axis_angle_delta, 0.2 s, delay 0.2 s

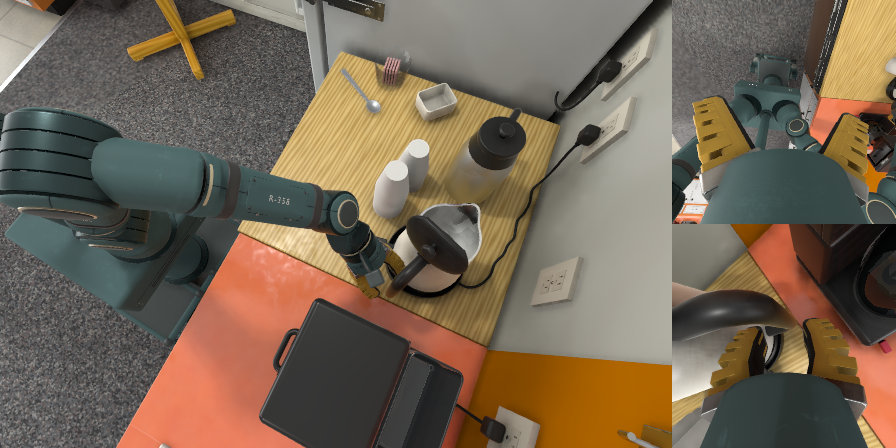R 211 -685 141, -14 -61 -78, -91 39 -14, 42. L 390 -53 505, 0 0 -100, 0 -100 0, 87. Camera 87 -686 814, 25 19 -95, 48 -87 -5

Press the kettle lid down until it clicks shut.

right position: 0.3 3.1 5.6; rotation: 0.90 -0.43 -0.02 11.0; gripper: 0.2
left gripper: 8.7
